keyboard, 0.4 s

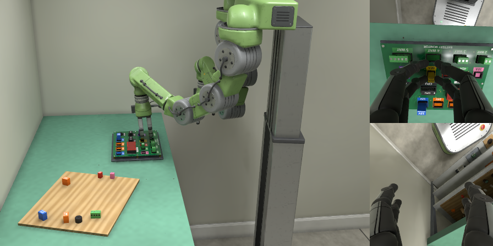R 100 762 2021, 0 100 0, -54 0 -84, 126, tips 18 -74 147, 18 74 147, -18 74 147, -18 -74 147. L -154 749 1767, 10 99 1, 14 0 -99, 10, tips 18 13 147, 18 -13 147, -18 -14 147, -18 13 146. Base. Camera 805, 1 37 93, 100 -2 0

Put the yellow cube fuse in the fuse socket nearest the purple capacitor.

L> a1 f2 w1 middle 0 0 -1
